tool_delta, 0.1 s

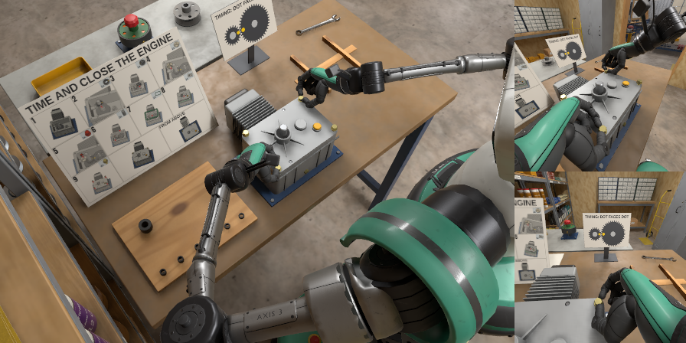R 121 925 757, -54 82 -19, -31 1 95, 1, tips 17 35 105, 19 58 108, 6 44 70, -10 40 63, -21 39 57. L 52 926 540, 57 82 4, 9 -1 -100, 1, tips 18 -36 106, 19 -59 108, 7 -44 67, -10 -40 59, -21 -40 54. Base. Camera 1926, 0 87 50, 100 0 0

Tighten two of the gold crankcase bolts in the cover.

R501500501492500510499t501505498i500494497m500500499r500501498l501500500 L500501503491500512499t501484490i502518489m500500499r500500499l500499499 B500500500
